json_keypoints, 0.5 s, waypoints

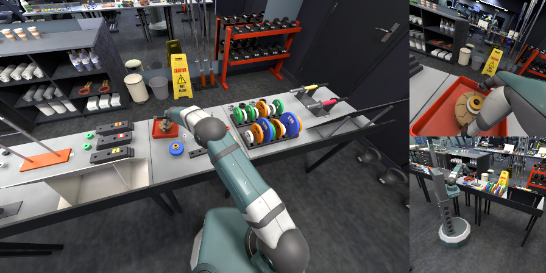R 598 564 834, -11 38 -92, 96 28 0, 96, tips 15 -11 123, 21 102 125, 4 105 126. Base. Head 11 53. Camera 13 188 1543, 60 12 -79, 19 -98 0
{"arm": {"points": [611.7, 518.7, 943.8, 542.8, 547.9, 833.6, 654.1, 580.5, 833.6], "thumb": [14.8, -10.5, 123.3], "index": [21.0, 102.0, 125.4], "middle": [3.6, 104.5, 125.8]}, "base": [0.0, 0.0, 0.000], "head": [0.194, 0.919]}

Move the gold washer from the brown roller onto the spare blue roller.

{"arm": {"points": [611.4, 532.3, 989.9, 544.8, 541.5, 874.8, 651.4, 587.1, 875.1], "thumb": [15.5, -11.4, 123.4], "index": [21.1, 104.5, 124.8], "middle": [3.7, 104.4, 125.8]}, "base": [-0.1, 0.0, 0.000]}
